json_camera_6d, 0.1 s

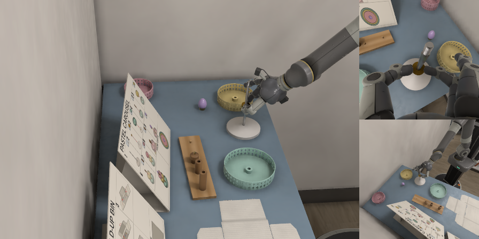R 250 -58 1924, -64 38 67, 36 -62 70, 24, tips 0 -26 157, 30 95 176, 0 21 160, -30 94 176. Base. Camera 1245, 1 -79 -61
{"arm": {"position": [0.250, -0.058, 1.924], "rotation": [-0.678, -0.689, -0.257, 0.362, -0.617, 0.698], "gripper": 0.024, "thumb": [0.000, -0.026, 0.157], "index": [0.030, 0.095, 0.176], "middle": [0.000, 0.021, 0.160], "ring": [-0.030, 0.094, 0.176]}, "base": [0.000, 0.000, 0.000]}

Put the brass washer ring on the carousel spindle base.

{"arm": {"position": [0.250, -0.030, 1.946], "rotation": [-0.677, -0.689, -0.257, 0.362, -0.616, 0.699], "gripper": 0.009, "thumb": [0.000, -0.020, 0.155], "index": [0.030, 0.094, 0.176], "middle": [0.000, 0.012, 0.155], "ring": [-0.030, 0.094, 0.176]}, "base": [0.000, 0.000, 0.000]}
